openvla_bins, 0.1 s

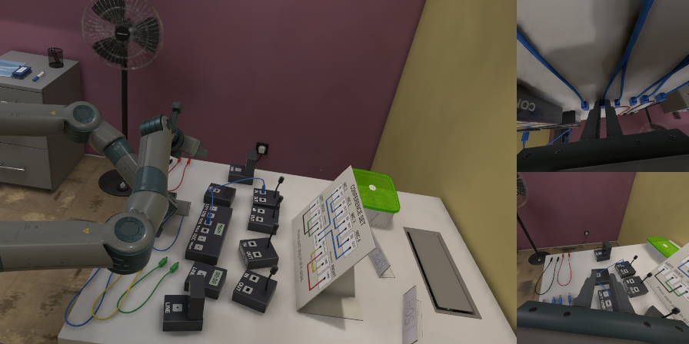R -185 -63 1362, 28 16 95, 88 35 -31, 30. L -289 119 1551, -3 7 100, -99 -16 -2, 11. Base. Camera 949, 15 -85 -51

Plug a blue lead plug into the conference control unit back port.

130 131 130 128 128 128 59 127 116 127 128 131 130 0 128 128 128
